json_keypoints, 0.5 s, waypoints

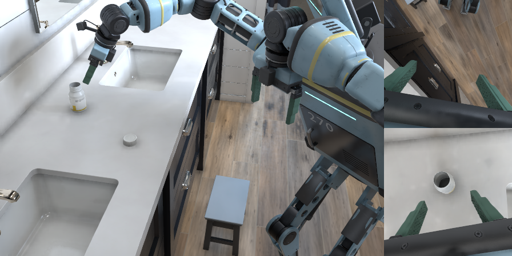R 597 -618 133, 39 -26 -88, -57 -82 0, 80. L 365 -27 233, 0 0 -100, 0 100 0, 110. Camera 1014 542 748, -48 -67 -57, -82 57 2
{"right": {"points": [550.5, -586.6, 239.5, 625.4, -577.0, 133.7, 568.5, -659.3, 133.2]}, "left": {"points": [364.5, -27.0, 352.7, 364.4, 37.9, 232.7, 364.6, -92.1, 232.7]}}

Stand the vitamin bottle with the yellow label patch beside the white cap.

{"right": {"points": [606.2, -616.8, 143.0, 681.3, -607.4, 37.3, 624.4, -689.7, 36.9]}, "left": {"points": [364.7, -27.2, 352.6, 364.6, 37.8, 232.5, 364.7, -92.2, 232.6]}}
